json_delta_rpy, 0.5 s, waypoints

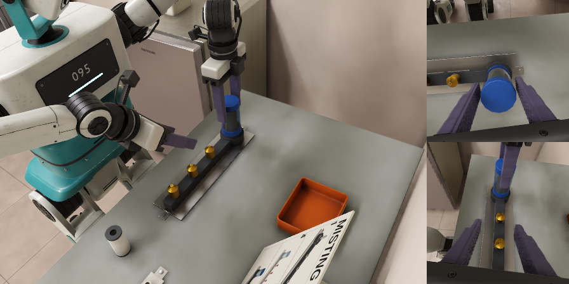R 361 48 154, 6 67 -74, 100 -9 0, 59. L 378 225 113, 0 0 -100, -5 100 0, 62. Base. Camera 797 -348 695, -46 54 -70, 82 56 -10

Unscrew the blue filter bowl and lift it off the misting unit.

{"right": {"position": {"x": -0.1, "y": -0.1, "z": 0.1}}, "left": {"position": {"x": -0.3, "y": 0.7, "z": 0.1}, "rotation": {"roll": 0.2, "pitch": 0.0, "yaw": -4.0}, "grip": 0.33}, "base": {"forward": -0.2, "left": 0.0, "turn_left": 0.0}}
